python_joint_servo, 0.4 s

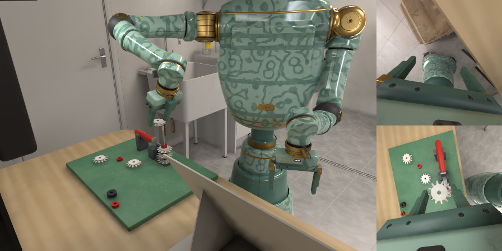R joints 105 62 -121 124 122 -116 44, 325 -361 191, -22 -37 -90, -84 55 -2, 55. L joints 19 -4 -26 94 56 -139 80, 403 81 30, 0 0 -100, 0 -100 0, 110. Torso joints 389. Camera 1134 -51 538, -89 -22 -40, -23 97 -4
right.servo_j([1.832, 1.086, -2.109, 2.156, 2.123, -2.030, 0.765])
right.gripper.move(0.055)
left.servo_j([0.328, -0.071, -0.449, 1.643, 0.979, -2.432, 1.400])
left.gripper.move(0.110)
torso.move(0.389)

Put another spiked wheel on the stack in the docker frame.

right.servo_j([1.825, 1.066, -2.118, 2.193, 2.127, -2.017, 0.821])
right.gripper.move(0.052)
